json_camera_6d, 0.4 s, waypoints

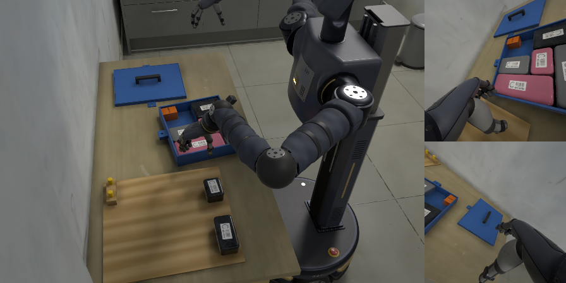R -14 -483 1641, 0 73 69, -99 12 -13, 96, tips 15 -12 123, 21 106 124, 4 106 125, -13 107 122, -28 104 102. L -44 23 1350, 7 75 66, 88 27 -40, 65, tips 15 -8 125, 21 -88 126, 4 -88 125, -13 -90 122, -28 -91 108. Base. Camera 1040, 0 -73 -69
{"right": {"position": [-0.014, -0.483, 1.641], "rotation": [0.172, 0.675, -0.717, -0.985, 0.118, -0.125], "gripper": 0.096, "thumb": [0.015, -0.012, 0.123], "index": [0.021, 0.106, 0.124], "middle": [0.004, 0.106, 0.125], "ring": [-0.013, 0.107, 0.122], "little": [-0.028, 0.104, 0.102]}, "left": {"position": [-0.044, 0.023, 1.350], "rotation": [0.477, -0.602, 0.640, 0.876, 0.272, -0.397], "gripper": 0.065, "thumb": [0.015, -0.008, 0.125], "index": [0.021, -0.088, 0.126], "middle": [0.004, -0.088, 0.125], "ring": [-0.013, -0.090, 0.122], "little": [-0.028, -0.091, 0.108]}, "base": [0.000, 0.000, 0.000]}

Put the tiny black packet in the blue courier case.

{"right": {"position": [-0.014, -0.483, 1.641], "rotation": [0.172, 0.677, -0.716, -0.985, 0.118, -0.125], "gripper": 0.096, "thumb": [0.015, -0.012, 0.123], "index": [0.021, 0.106, 0.124], "middle": [0.004, 0.106, 0.125], "ring": [-0.013, 0.107, 0.122], "little": [-0.028, 0.104, 0.102]}, "left": {"position": [-0.008, 0.091, 1.285], "rotation": [-0.025, -0.687, 0.726, 1.000, -0.029, 0.007], "gripper": 0.069, "thumb": [0.015, -0.004, 0.125], "index": [0.021, -0.089, 0.125], "middle": [0.004, -0.089, 0.125], "ring": [-0.013, -0.090, 0.122], "little": [-0.028, -0.092, 0.109]}, "base": [0.000, 0.000, 0.000]}
